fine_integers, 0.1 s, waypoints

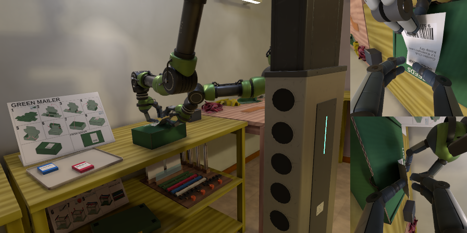R 503 100 126, 95 15 -27, 27 4 96, 10, tips 0 -15 145, 12 13 146, -12 13 146. L 583 107 112, 11 -63 -77, -12 76 -64, 14, tips 0 16 146, 12 -15 147, -12 -15 147. Base. Camera -451 712 373, 80 -56 -21, -58 -81 -7
50304,9958,12575,13120,15405,11658,1044,0,-1465,14510,1151,1287,14607,-1152,1291,14649,58318,10712,11248,-2335,28881,-10506,1416,0,1643,14587,1152,-1468,14683,-1152,-1497,14690,0,0,0

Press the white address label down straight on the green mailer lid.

50332,9957,12122,13042,15330,11722,1036,0,-1495,14577,1152,1300,14603,-1151,1273,14644,58321,10705,9742,-2342,28830,-10676,1393,0,1698,14611,1151,-1417,14611,-1152,-1464,14622,11,18,1
